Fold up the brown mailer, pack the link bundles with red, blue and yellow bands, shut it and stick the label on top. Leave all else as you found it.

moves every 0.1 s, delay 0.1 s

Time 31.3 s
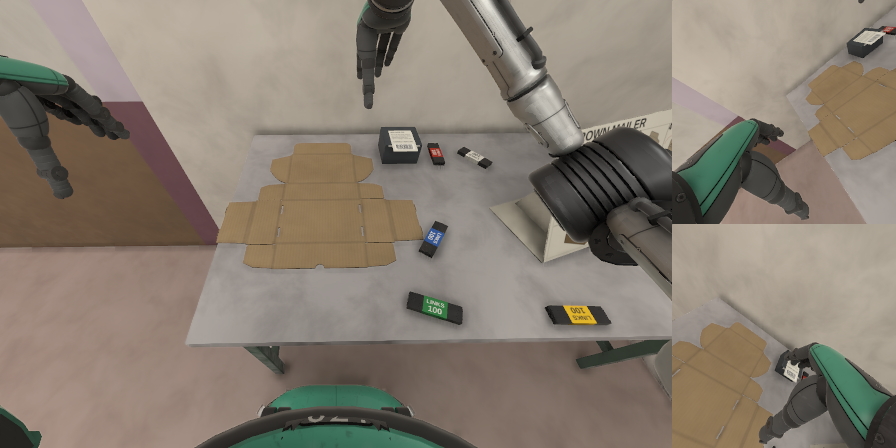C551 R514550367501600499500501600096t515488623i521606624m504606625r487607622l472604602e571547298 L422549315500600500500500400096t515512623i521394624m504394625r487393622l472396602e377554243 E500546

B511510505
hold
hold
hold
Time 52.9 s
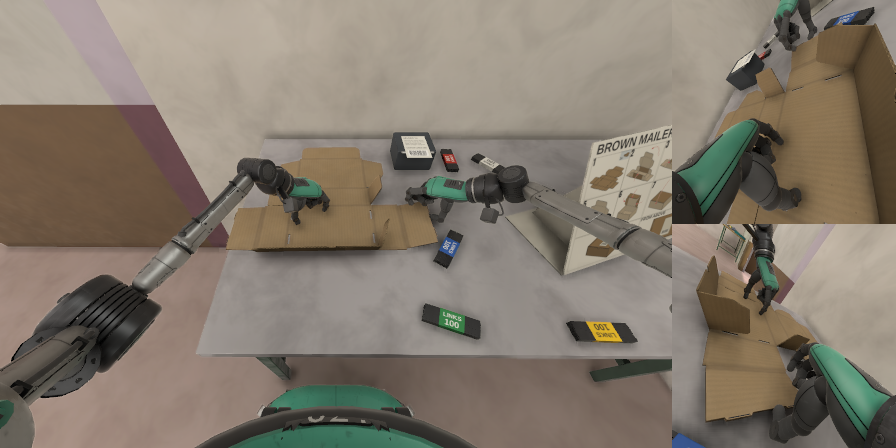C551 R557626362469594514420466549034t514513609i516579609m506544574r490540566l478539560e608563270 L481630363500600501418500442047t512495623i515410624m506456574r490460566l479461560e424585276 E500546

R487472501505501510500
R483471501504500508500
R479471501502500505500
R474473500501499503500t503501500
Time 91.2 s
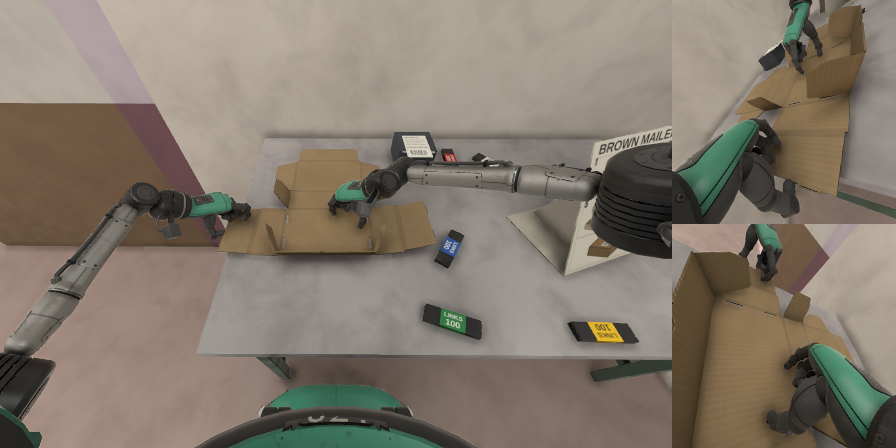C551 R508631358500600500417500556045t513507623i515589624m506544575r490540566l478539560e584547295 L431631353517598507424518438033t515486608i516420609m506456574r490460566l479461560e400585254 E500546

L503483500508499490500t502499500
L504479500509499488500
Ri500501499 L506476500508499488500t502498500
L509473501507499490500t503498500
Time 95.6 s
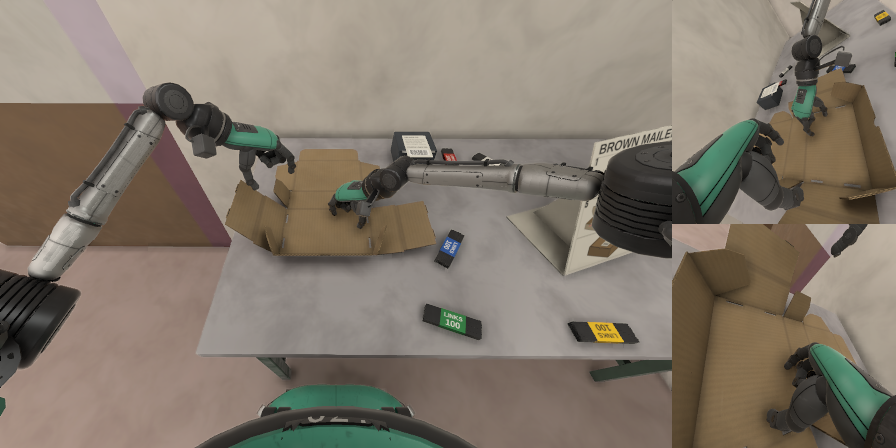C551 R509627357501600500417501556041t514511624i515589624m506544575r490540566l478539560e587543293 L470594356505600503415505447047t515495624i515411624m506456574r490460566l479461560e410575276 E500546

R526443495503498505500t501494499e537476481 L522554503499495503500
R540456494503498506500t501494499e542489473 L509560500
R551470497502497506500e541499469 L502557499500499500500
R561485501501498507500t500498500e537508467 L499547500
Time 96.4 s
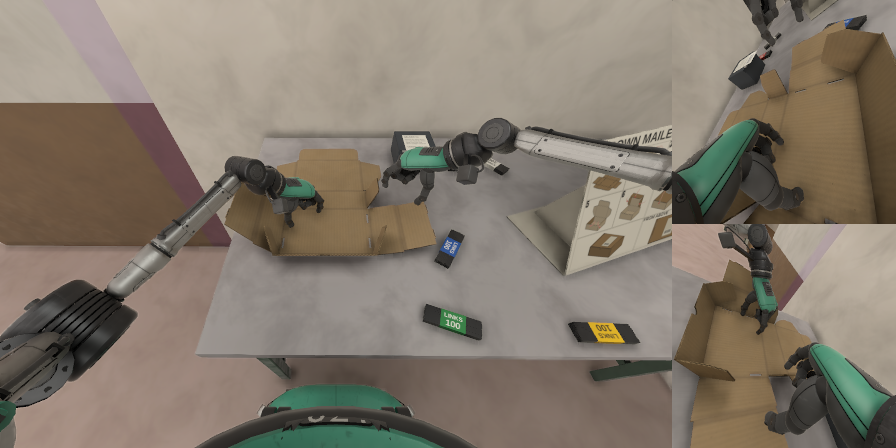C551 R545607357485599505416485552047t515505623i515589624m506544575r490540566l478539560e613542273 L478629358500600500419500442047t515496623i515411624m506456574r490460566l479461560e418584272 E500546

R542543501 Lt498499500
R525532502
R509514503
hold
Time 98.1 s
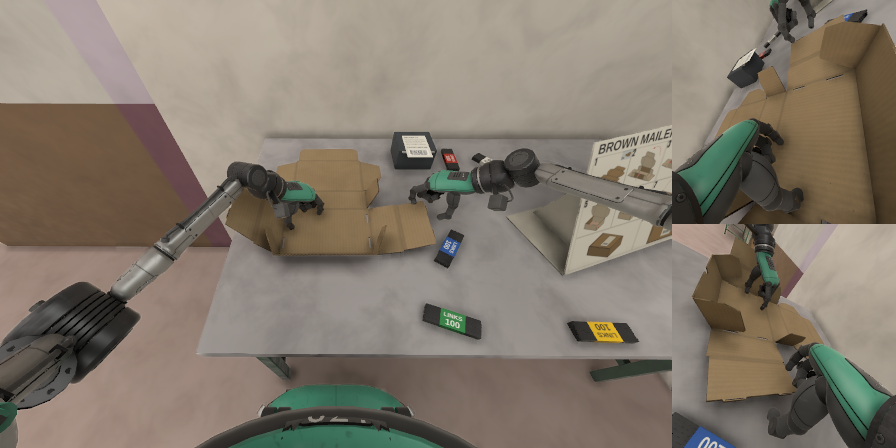C551 R559622358483598505416483552036t515512613i515583616m506544575r490540566l478539560e612550272 L478630359500600501419501441048t515496623i515410624m506456574r490460566l479461560e418584273 E500546

R499510501t500501499i500497498m500500499 Lt497498501
R499510502t500507500i501491497m500500497r500500498l501500498
R499510502500501500500t500502500i500499500m500499500r500501500l501500500
R498510501t501506498i501495498m500499499r500500499l500500499 Lt498498500
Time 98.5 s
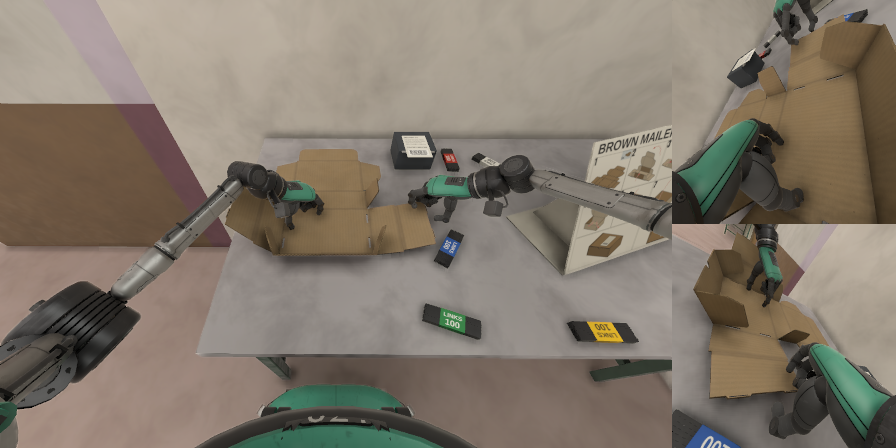C551 R559625358483598505416483552028t515517611i516576612m506544573r490540565l479539559e611551272 L478630359500600501419501441048t515497623i515411624m506456574r490460566l479461560e418584273 E500546

R494508501500500501500t501509497i501492497m500500497r500500497l500500497
R488506501500500502500t501510497i502490497m500500497l501500497
R484503501501500503500t501506497i501494496m500500497r500500497l501501497e497501503
R484499501502499504500t500490500i499510500m500500504r500500502l500500502
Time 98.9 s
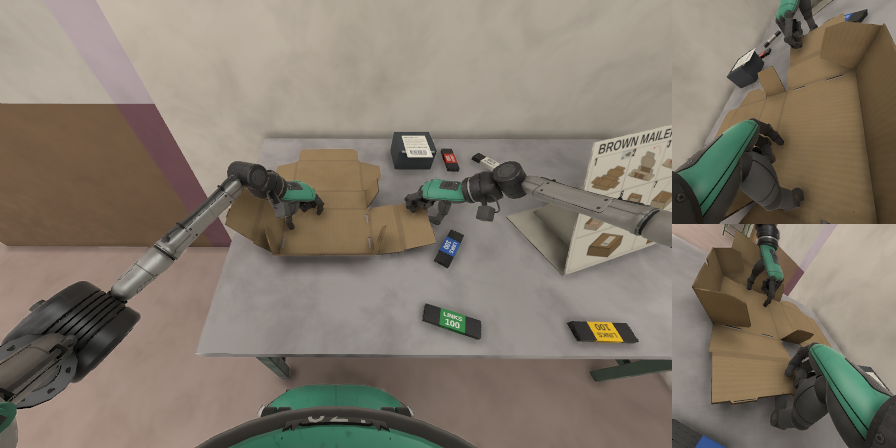C551 R555628357481598505417481552014t516526607i517567608m506543570r490540562l479539556e610553273 L478630359500600501419500441048t515496623i515411624m506456574r490460566l479461560e418584273 E500546

R486490501504497507500t499486501i498514501m500500504r500501503l500499502
R489483499505496509500t499490501i498510502l500499503
R491476499506495511500r500500502
R490473500506496511500
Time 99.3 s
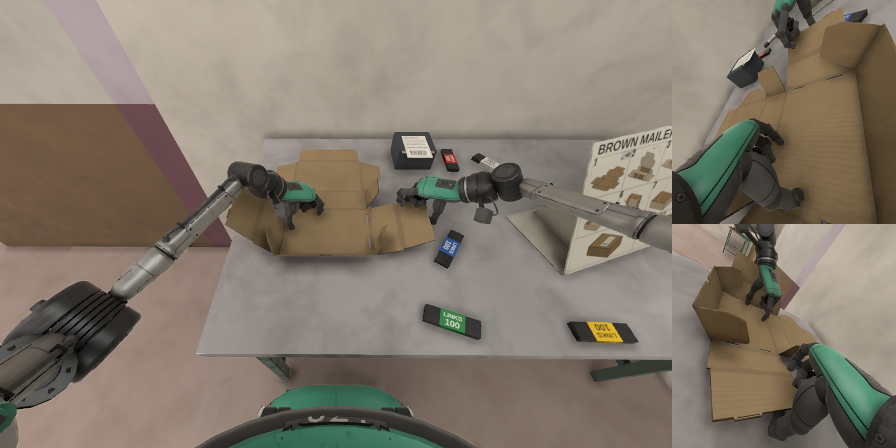C551 R550623357472595510417470548033t515514608i515580609m506543574r490541565l479539559e611554272 L478630359500600501419500441048t515496623i515411624m506456574r490460566l479461560e418584273 E500546

R486471501505498511500i500499500 Lt498498501
R482470501504499509500
R476471500503500507500
R469472501
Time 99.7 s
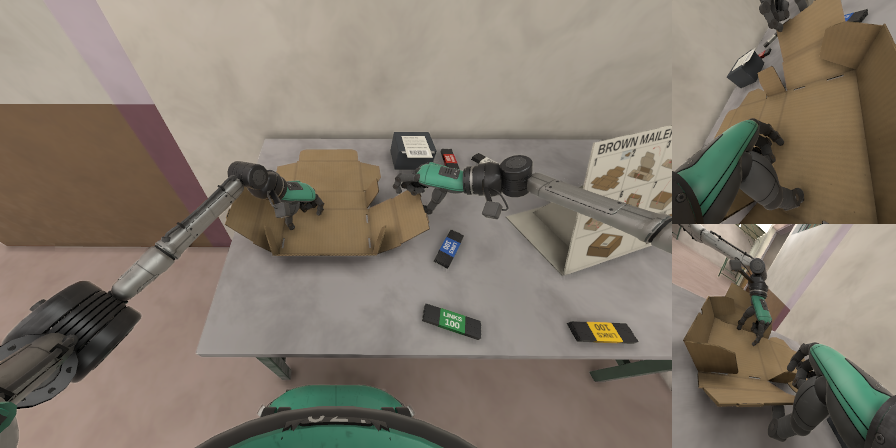C551 R543611357458590516421456542033t515514608i515579609m506543574r490540566l479539559e613555269 L478630359500600500419500441048t515497624i515411624m506456574r490460566l479461560e418584273 E500546

R462477501
R458484501
R456491501t501501500
R455495501 Lt498497500
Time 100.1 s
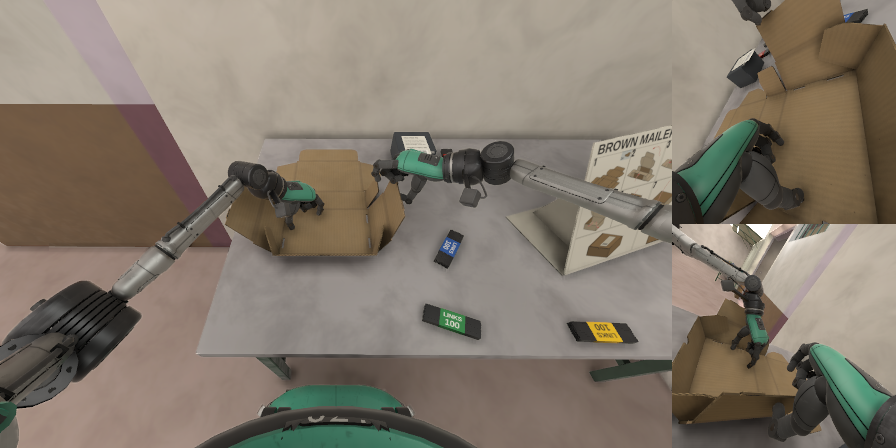C551 R526602357457589517422454542032t515514608i515579609m506543574r490540566l479539559e610553273 L478630359500600500419500441048t515496624i515411624m506456574r490460566l479461560e418584273 E500546

R454499501
R454503501 Li500498500
R464504501e484497517 Li500498499
R481503501
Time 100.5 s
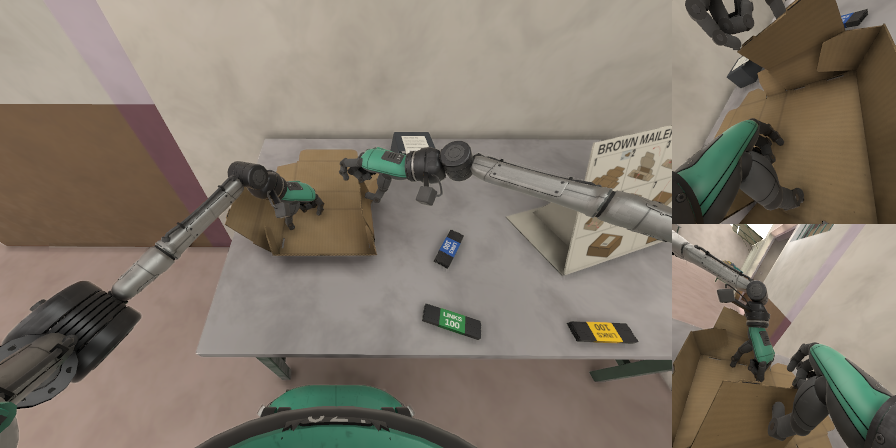C551 R508602356457589516422454542032t516515608i515579609m506543574r490540566l479539559e603552281 L478630359500600500419500441048t515496624i515411624m506456574r490460566l479461560e418584273 E500546

hold
R500501502
hold
hold
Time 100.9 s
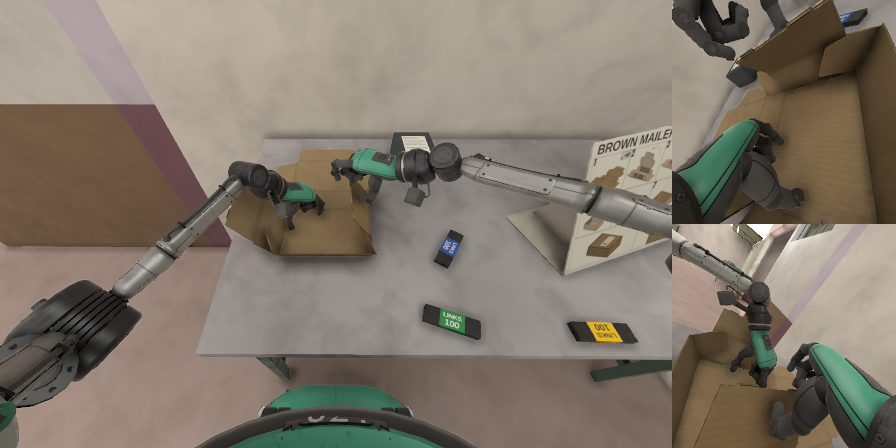C551 R507602357457589517422454542032t516515608i515579609m506543574r490540566l479539559e603552281 L478630359499600500419500441048t515496624i515411623m506456574r490460566l479461560e418584274 E500546

R519498502 Li500499501
R538495503
R550496503t500499500
R549500502e518500480 L498509499t498497500
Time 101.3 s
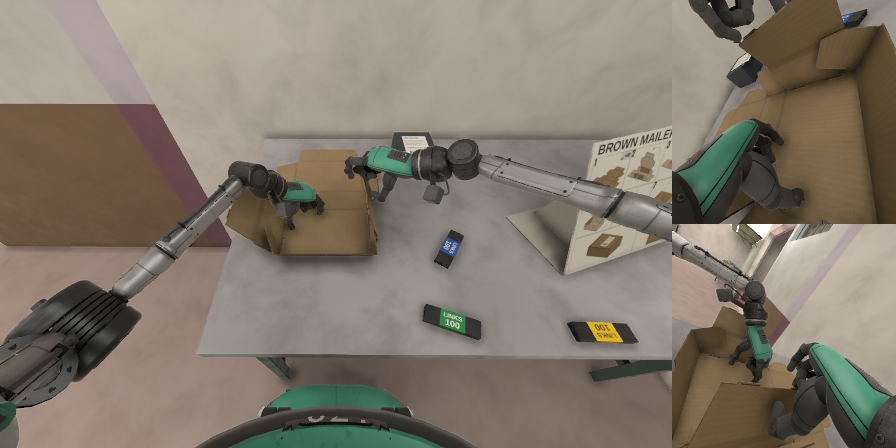C551 R517600357457589517422454542032t516515608i515579609m506543574r490540566l479539559e606552278 L478630359500600500419500441048t515496624i515411624m506456574r490460566l479461560e418584273 E500546

R549505502e515499482 L498491499i501498500
R547506503499499499500 L498471500
R544500502498499496500 L499451502t500500501i501500500
R538491500497499493500 L499446500t502502500i500501500
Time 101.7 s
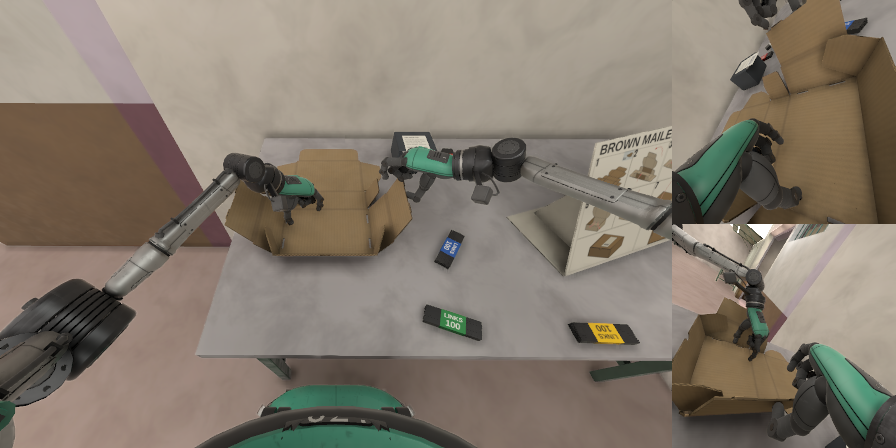C551 R537602357457589516421455542033t516514608i515579609m506543574r490540566l479539559e613552269 L478623358500600500419500442046t513494624i516409624m506456574r490460566l479461560e417583273 E500546

R522475500495499490500 L500446499
R507466500494499489500 L500451500i499501500
R499473501496500492500 L499469501
L499488500
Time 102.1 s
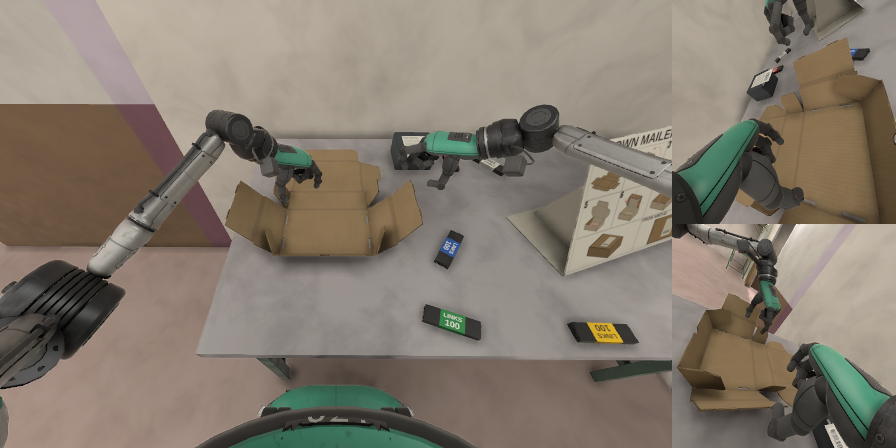C551 R545592357469595510416468543033t516514608i515579609m506543574r490540566l479539559e615546269 L478602358500600501419501442048t515496624i515410624m506456574r490460566l479461560e414578277 E500546

hold
R500500500500500500500
L500500500
hold
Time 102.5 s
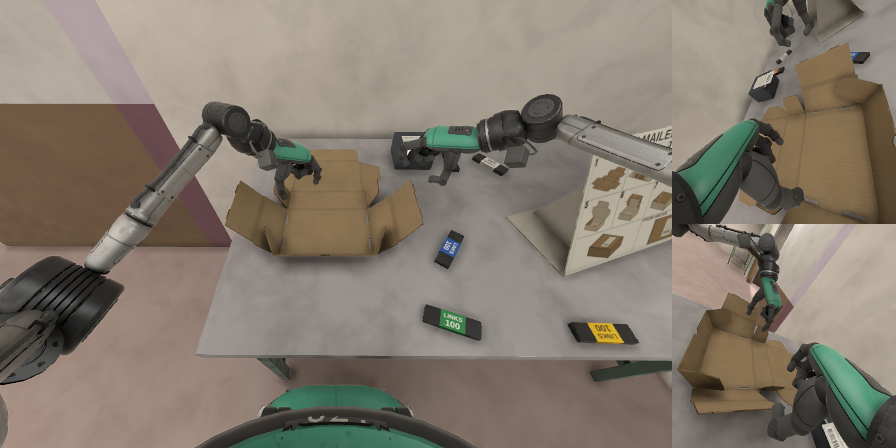C551 R545591357471595509415470544033t516514608i515579609m506543574r490540566l479539559e615544269 L478601358500600500419500442048t515496624i515410624m506456574r490460566l479461560e414577278 E500546

hold
L500500499
R500499499 L500499498
hold
hold
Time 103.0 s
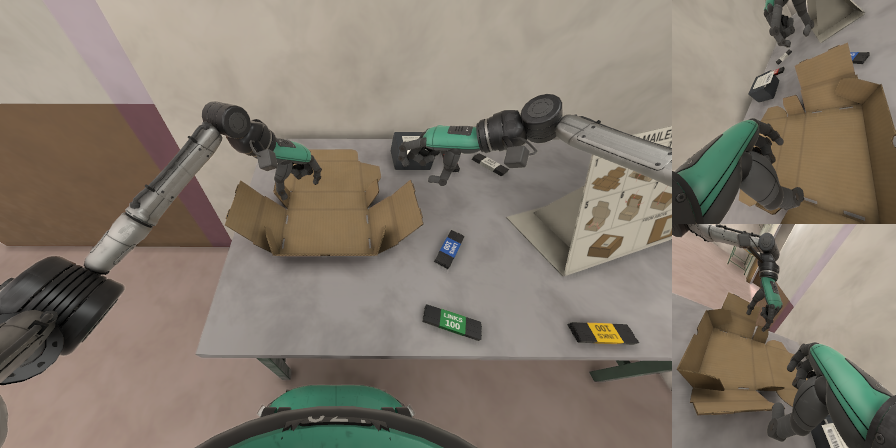C551 R545591357470595509415470544033t516514608i515579609m506543574r490540566l479539559e615544269 L478601358500600500419500442048t515496624i515410624m506456574r490460566l479461560e414577278 E500546

L499500500
hold
hold
Lt500503501i501496501m500500508r500500503
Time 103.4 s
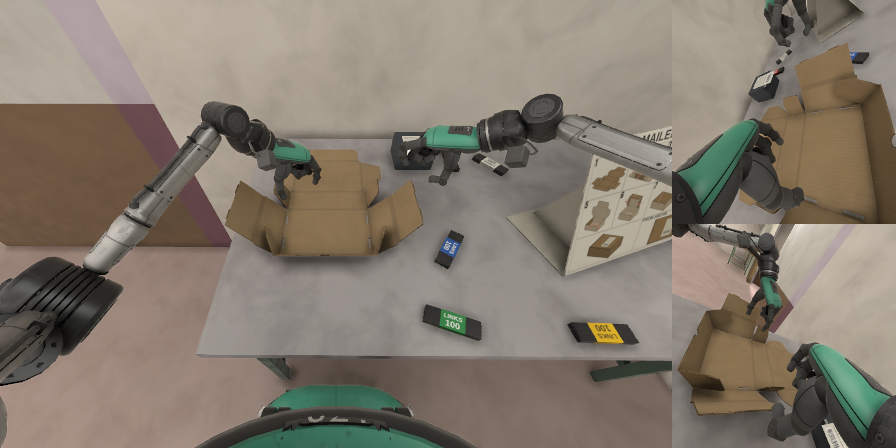C551 R545591356471595509415470544033t516514608i515579609m506543574r490540566l479539559e615544269 L477601358500600500419500442048t515496624i515410624m506456574r490460566l479461560e414577278 E500546

R500500499 Lt500509501i503491502m499495527r499500519l501502510
Lt500513500i505487500m498462546r497479547l500495533
Lt500512498i505490498m498440539r497451551l496466546
R500500500 Lm498447519r498438531l491438531
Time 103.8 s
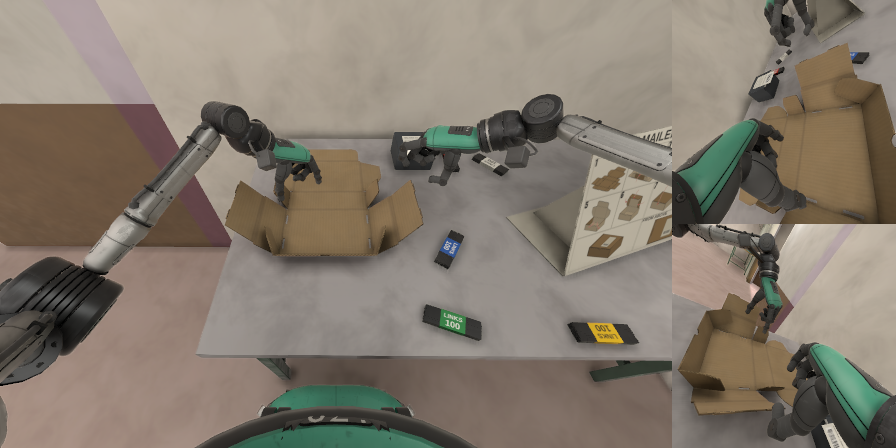C551 R545591356471595509415470544033t516514608i515579609m506543574r490540566l479539559e615544269 L477601358500600500419500442076t515507624i519398625m503436616r489452604l479461585e414577278 E500546

Lm501473503r500455507l492446508
Lm501491500r501482498l498472495
Lt500501500m501497500r500492498l501490495
Ll500493496
